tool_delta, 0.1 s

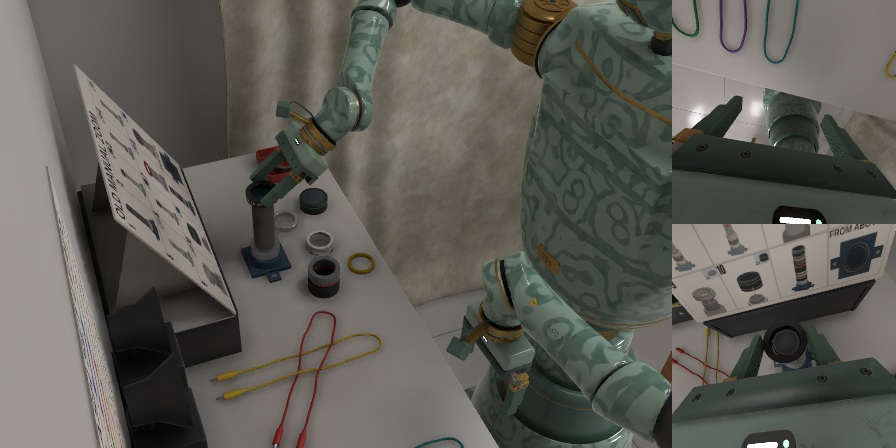R -113 889 1050, -71 64 -27, -36 0 93, 59. L 251 956 693, 0 100 0, -40 0 92, 110. Base. Camera 1874, 1 68 73, 100 -2 0

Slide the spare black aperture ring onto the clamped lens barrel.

R496500503500500500490 L500500500 B500500500
